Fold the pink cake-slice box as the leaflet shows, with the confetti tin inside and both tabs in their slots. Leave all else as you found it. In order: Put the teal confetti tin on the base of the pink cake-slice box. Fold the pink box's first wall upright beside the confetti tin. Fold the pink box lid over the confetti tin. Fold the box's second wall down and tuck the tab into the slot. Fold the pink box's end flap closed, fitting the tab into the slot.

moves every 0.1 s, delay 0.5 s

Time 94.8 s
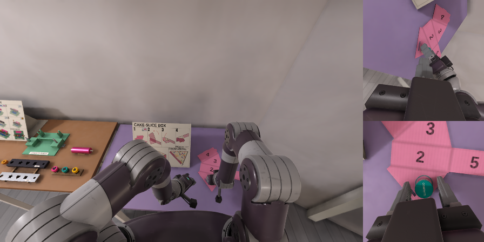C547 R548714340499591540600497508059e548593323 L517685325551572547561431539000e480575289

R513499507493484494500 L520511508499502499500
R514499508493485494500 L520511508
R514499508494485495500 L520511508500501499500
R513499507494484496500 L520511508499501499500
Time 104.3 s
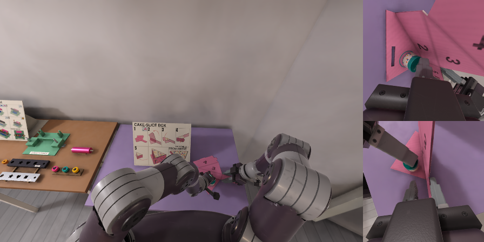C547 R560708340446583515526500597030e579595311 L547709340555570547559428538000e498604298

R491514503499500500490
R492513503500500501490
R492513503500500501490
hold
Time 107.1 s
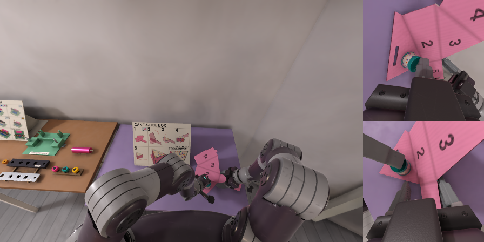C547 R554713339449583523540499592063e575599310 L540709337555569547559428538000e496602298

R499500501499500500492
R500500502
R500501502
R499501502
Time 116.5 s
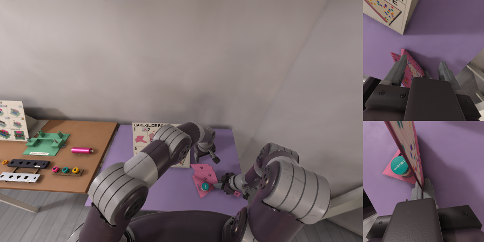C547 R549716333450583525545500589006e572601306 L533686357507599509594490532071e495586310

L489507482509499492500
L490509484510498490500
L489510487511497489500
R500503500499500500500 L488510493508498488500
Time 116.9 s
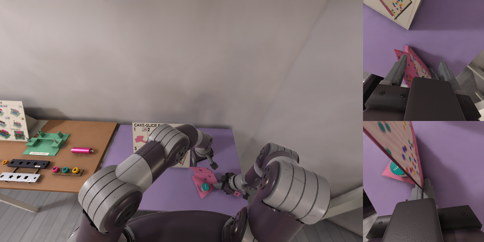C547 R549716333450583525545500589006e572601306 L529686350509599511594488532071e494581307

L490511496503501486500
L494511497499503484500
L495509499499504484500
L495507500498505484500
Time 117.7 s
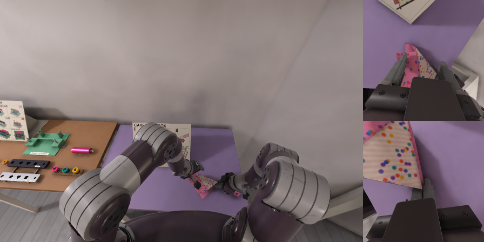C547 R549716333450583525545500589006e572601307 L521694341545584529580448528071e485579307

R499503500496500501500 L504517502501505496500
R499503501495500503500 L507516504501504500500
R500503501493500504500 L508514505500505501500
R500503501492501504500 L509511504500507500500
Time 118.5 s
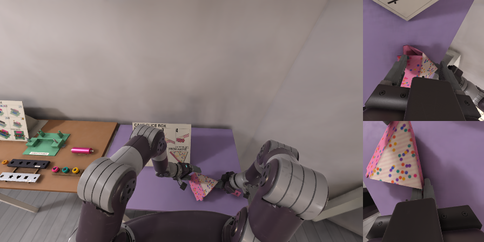C547 R550716333447583519544508589006e574601309 L521703343569570520567428519071e476595319

R499503500496501503500 L510503487500501499492
R499503500499500501500 L508503485
R499502500501500499500 L506502484
L504500490
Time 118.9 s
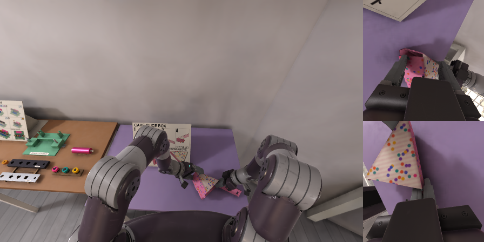C547 R550716333442581507543524587006e577602315 L525706343571570512569428512069e478598321

R498502500501500499500
hold
L500500500
R498502500501500499500 L500500499
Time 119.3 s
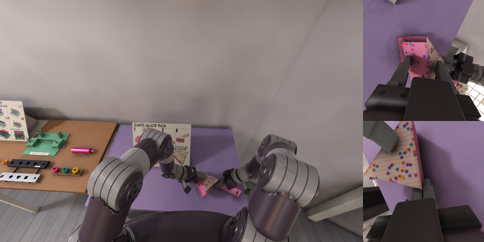C547 R550716334439579504543529585006e578604317 L529707336571569511569428511056e482599319

R498502500507500496500 L503499494
R498502499513500493500 L507498488500499500500
R497502498515500492500 L507499487500495500500
R497502498514499492500 L505502488501493500500
R498502498510499494500 L503503492501494499500
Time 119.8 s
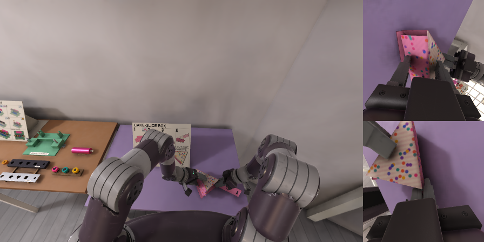C547 R550716334439580504543529586006e577603317 L529707335571569511569428511056e483599318

R498502498505500497500 L502504496500496499500
L501507499
R498502499500499499500 L501509500
L501507500
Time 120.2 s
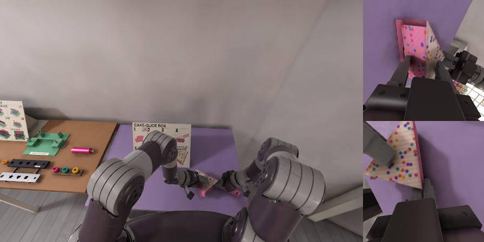C547 R550716334446582518545511588006e575601311 L531707331570570513569428514056e486599315

hold
hold
R499502500500500500518 L500506500
R501501500 L499508499
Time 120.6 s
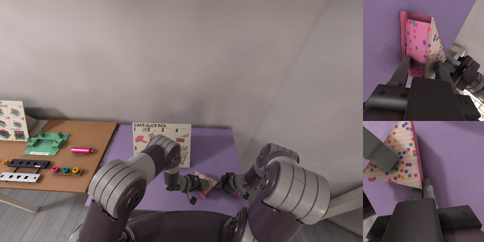C547 R550716334450583525545500589006e572601306 L532710329570570518567428518056e488602313

R507493498499500498500 L499508499
R513484495498500495500 L499508499
R519476492497500493500
R522471491496500493500
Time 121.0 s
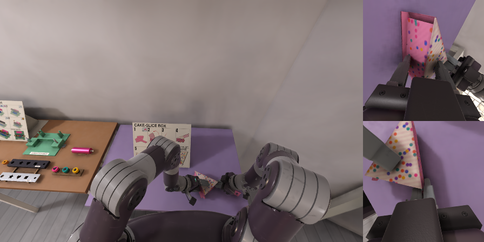C547 R550716334451583525545499589006e572601307 L532710329571568519566427517057e488602314

R522474497495500493500
R521482506495500492500e498479499
R517497512496499493500
R512512514497499496500
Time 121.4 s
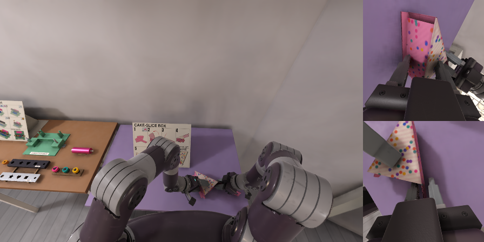C547 R552713332453585524545499589024e573597306 L532710329572567519565426517058e488603314

R508521509499500498500
R505521499500501499476
R499512483499504501500
R493503471498508502500
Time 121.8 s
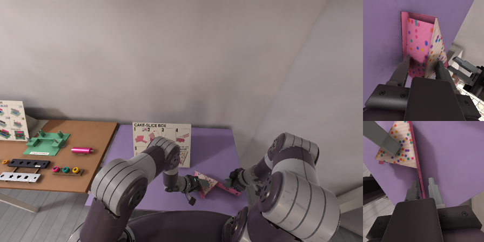C547 R562703331463591519545500589024e573584304 L532710329572567519565426517058e488603314

R491500469497512503500
R490500472496514505500e502498486
R485500475495514506500
R478500476495514506500
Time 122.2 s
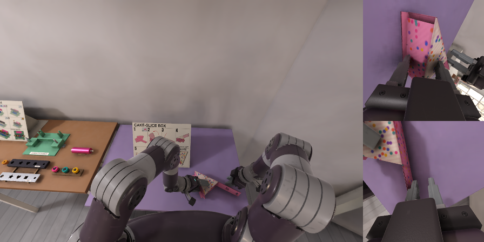C547 R566710334467593516545500589010e575591307 L532710329572567519565426517058e487603314

R472500480495515506500
R468499486495514506500
R468499495495512505500
R472500503496510504500
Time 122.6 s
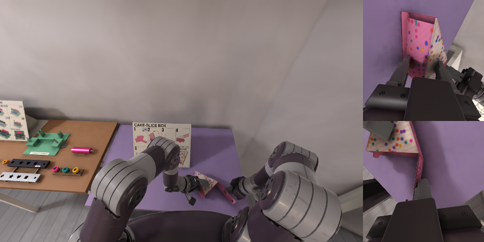C547 R563712322465592518559507580000e576591300 L532711329572567519565426517058e488604314

R478500506497508504500
R484500508498507503500
R487500509498505502500
R489499508499502502500
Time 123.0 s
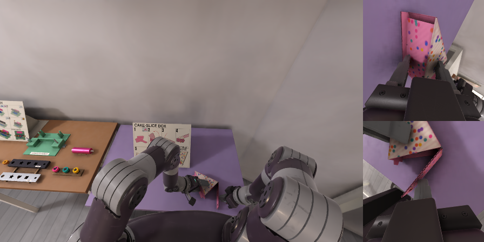C547 R551712313461590520574518564000e572591298 L532711329572567519565426516058e488604314

R494499505
R498499502500500501500
R499499503
hold
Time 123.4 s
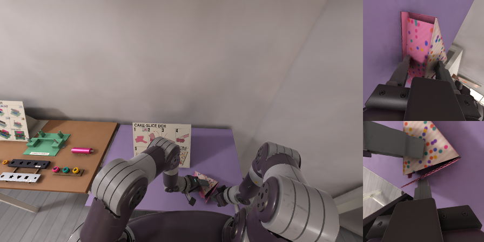C547 R541712315459589521581525553000e565592302 L532711329572567519565426516058e488604314

R500499502 L499507499499500504513
R506496495 L498503499
R513490487501500500540 L497494500499500502500
R515478483501500500540 L494486498
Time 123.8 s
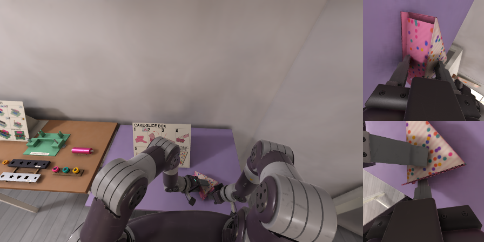C547 R538712317458589520582527550000e562592304 L532711329572567519565426516058e487604314

R514467482500500500540 L489480497
R512464483500500500520 L483474495
R509469487 L480469495
R505482493 L482472495
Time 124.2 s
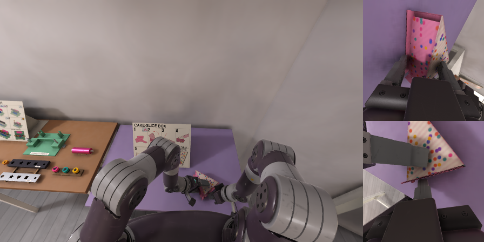C547 R540711314458589520582527551000e566590300 L532711328570569518567428517071e488602313

R501495497 L487480497
Re504499507 L494489499
hold
hold
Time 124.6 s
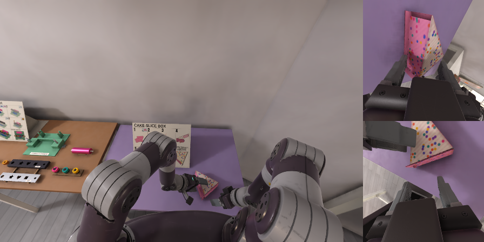C547 R546699309458588521582527550060e569579295 L527703327570569518567428517071e484595313

hold
R499499499 L499499499
hold
R499499499
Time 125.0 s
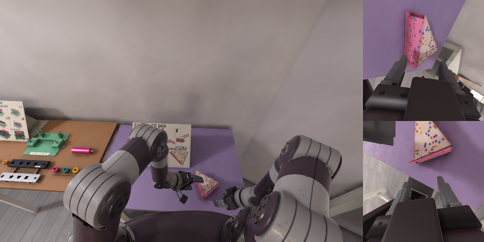C547 R547694307458588521582527551060e571574293 L521694326570569518567428518071e479586312

R499499498
hold
R499499499
hold
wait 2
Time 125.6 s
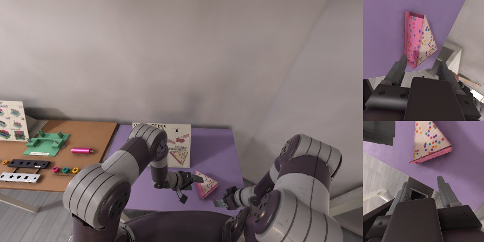C547 R547694307458588521582527551060e571574293 L521694326570569518567428517071e479586312

hold
hold
hold
hold
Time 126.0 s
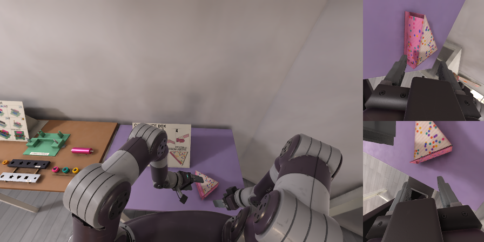C547 R547694307458588521582527551060e571574293 L521694326570569518567428517071e479586312

hold
hold
hold
hold
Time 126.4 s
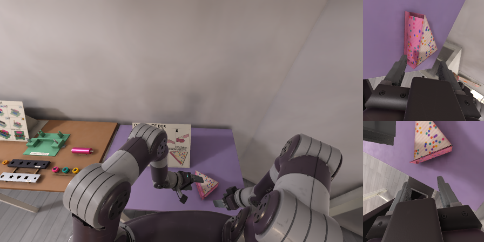C547 R547694307458588521582527551060e571574293 L521694326570569518567428517071e479586312

done
